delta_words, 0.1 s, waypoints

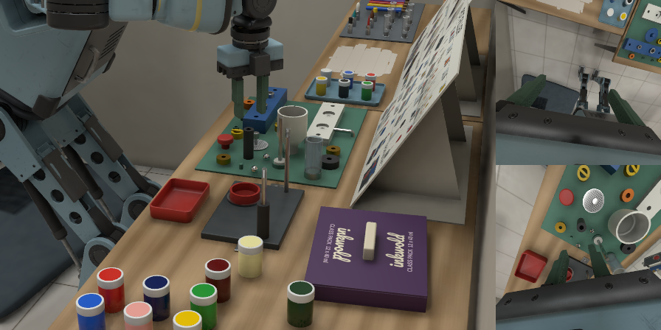R 7 582 1397, 0 100 -2, 88 1 48, 36. L 19 346 1951, 0 100 0, -26 0 -96, 110. Camera 703, 0 45 89, 100 -1 0

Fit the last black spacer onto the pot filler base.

R left 2 down 11 away 17 cw 2 tipleft 1 L down 1
